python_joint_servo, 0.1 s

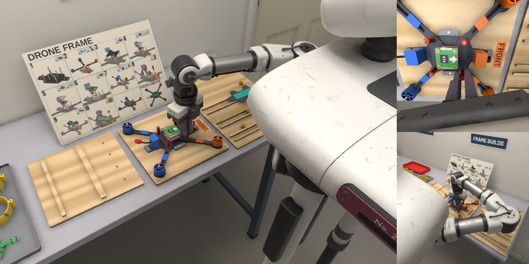R joints 52 94 -83 130 -82 93 62, 596 81 63, -1 0 -100, 27 -96 0, 9. Torso joints 601. Base. Camera -48 486 800, 58 -41 -70, -56 -83 2
arm.servo_j([0.914, 1.642, -1.440, 2.263, -1.426, 1.626, 1.089])
arm.gripper.move(0.009)
torso.move(0.601)
base.move(0.000, 0.000, 0.000)

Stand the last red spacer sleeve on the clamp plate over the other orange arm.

arm.servo_j([0.914, 1.636, -1.455, 2.266, -1.441, 1.619, 1.090])
arm.gripper.move(0.000)
